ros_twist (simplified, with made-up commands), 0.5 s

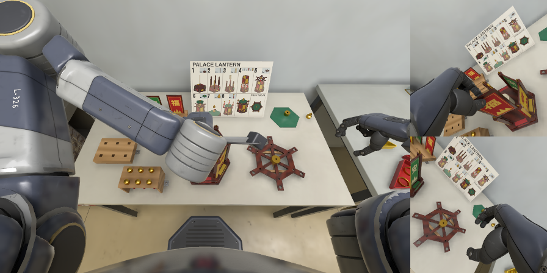R 347 -431 333, 0 1 -100, 97 26 1, 52, tips 15 13 124, 24 80 125, 7 80 125, -10 41 66, -21 39 59. L 344 0 356, 11 0 -99, -99 -4 -11, 0, tips 15 -39 125, 16 -54 126, 7 -44 65, -10 -42 57, -22 -41 53. Base. Head 0 57. Camera 102 -2 750, 54 0 -84, 0 -100 0

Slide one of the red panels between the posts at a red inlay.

right_twist: {linear: {x: 0.000, y: 0.000, z: 0.000}, angular: {x: 0.00, y: 0.00, z: 0.00}}
right_gripper: {position: 0.052}
right_thumb: {thumb_x: 0.000, thumb_y: 0.000, thumb_z: 0.000}
right_index: {index_x: 0.000, index_y: 0.000, index_z: 0.000}
right_middle: {middle_x: 0.000, middle_y: 0.000, middle_z: 0.000}
right_ring: {ring_x: 0.000, ring_y: 0.000, ring_z: 0.000}
right_little: {little_x: 0.000, little_y: 0.000, little_z: 0.000}
left_twist: {linear: {x: 0.000, y: -0.001, z: -0.016}, angular: {x: 0.00, y: 0.00, z: 0.00}}
left_gripper: {position: 0.000}
left_thumb: {thumb_x: 0.000, thumb_y: 0.000, thumb_z: 0.000}
left_index: {index_x: 0.000, index_y: 0.000, index_z: 0.000}
left_middle: {middle_x: 0.000, middle_y: 0.000, middle_z: 0.000}
left_ring: {ring_x: 0.000, ring_y: 0.000, ring_z: 0.000}
left_little: {little_x: 0.000, little_y: 0.000, little_z: 0.000}
cmd_vel: {linear: {x: 0.000, y: 0.000}, angular: {z: 0.000}}
head: {pan: 0.00, tilt: 0.00}
